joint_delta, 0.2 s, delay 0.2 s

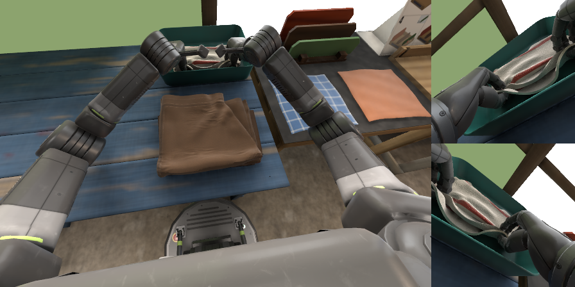R joints 68 29 -45 92 27 -69 39, 691 -149 812, 27 8 -96, 96 7 28, 4, tips 19 45 121, 23 65 126, 5 64 126, -13 57 122, -28 59 109. L joints 74 16 -56 86 19 -73 53, 689 29 811, 28 -9 -96, -96 4 -28, 2, tips 17 -45 122, 19 -63 126, 3 -61 126, -13 -54 122, -28 -56 109. Torso joints 148. Base. Head -8 52. Camera 174 -11 1200, 42 -8 -90, -13 -99 3

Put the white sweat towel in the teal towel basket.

R510494501482516495490496t497496501i498492498m500496499r500504500l500503500 L509493504483515493491510t498513502i502503499m501501499r500493500l500493500 B500500500 E499500
